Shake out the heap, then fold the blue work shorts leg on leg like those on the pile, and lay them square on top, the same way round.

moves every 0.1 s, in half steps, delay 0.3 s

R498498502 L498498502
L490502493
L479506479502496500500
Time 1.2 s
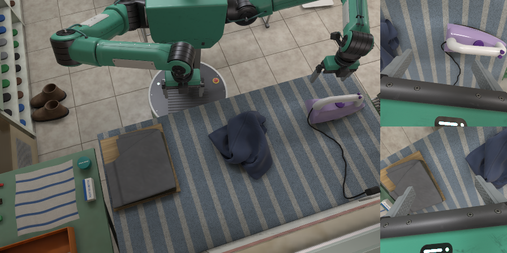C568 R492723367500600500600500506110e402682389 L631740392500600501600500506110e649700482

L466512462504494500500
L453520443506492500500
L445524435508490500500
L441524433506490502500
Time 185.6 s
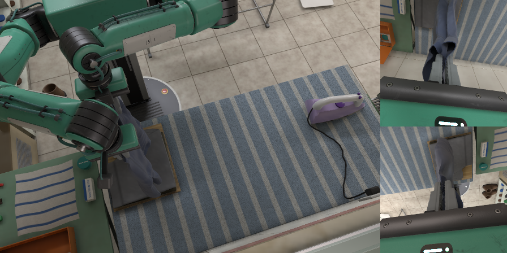C568 R456670296502600505404503471006e374647330 L448670325508599486596497529007e515639389

hold
hold
hold
hold
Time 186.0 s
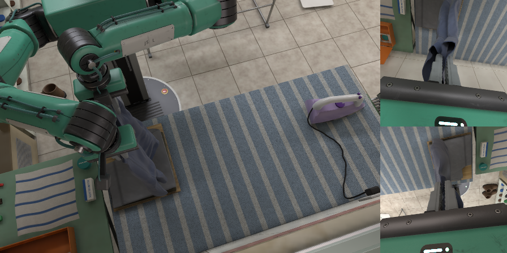C568 R455670296502600505404503471006e374647330 L448670325508599486596497529007e514639388

hold
hold
L500498504
hold
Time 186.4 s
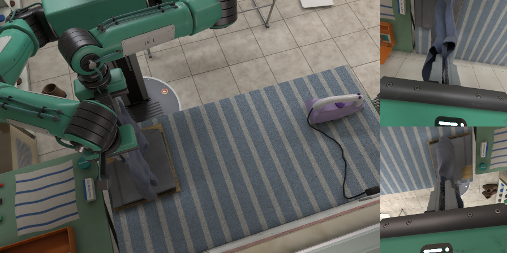C568 R455670296502600505404503471006e374647330 L448670325508599486596497529007e514639388

hold
hold
hold
hold
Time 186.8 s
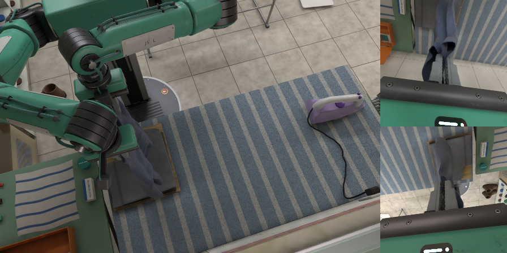C568 R455670296502600505404503471006e374647330 L448670325508599486596497529007e515639388

hold
hold
hold
hold
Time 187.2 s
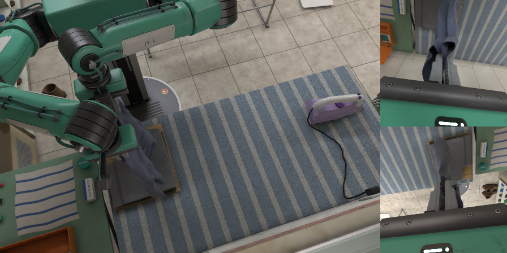C568 R455670296502600505404503471006e374647330 L448670325508599486596497529007e515639388

hold
hold
hold
hold
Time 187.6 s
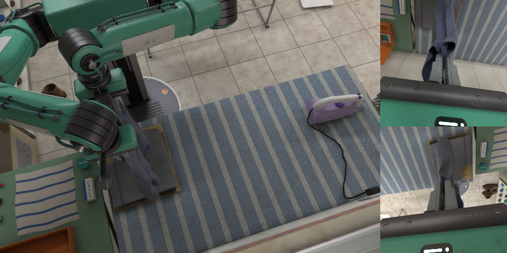C568 R455670296502600505404503471006e374647330 L448670325508599486596497529007e515639388

hold
hold
hold
hold
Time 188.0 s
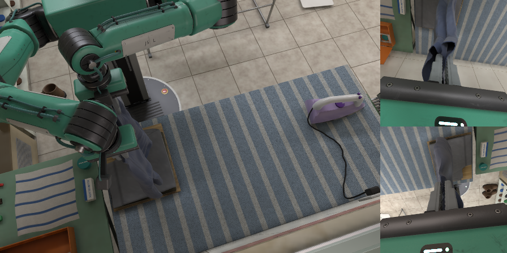C568 R455670296502600505404503471006e374647330 L448670325508599486596497529007e515639388

hold
hold
hold
hold
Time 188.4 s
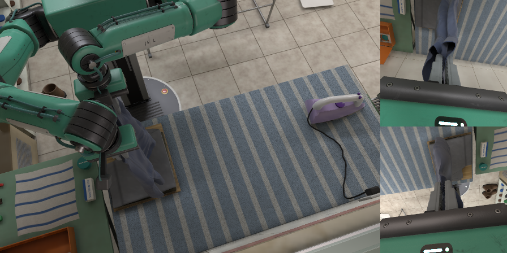C568 R455670296502600505404503471006e374647330 L448670325508599486596497529007e515639388

hold
hold
hold
hold
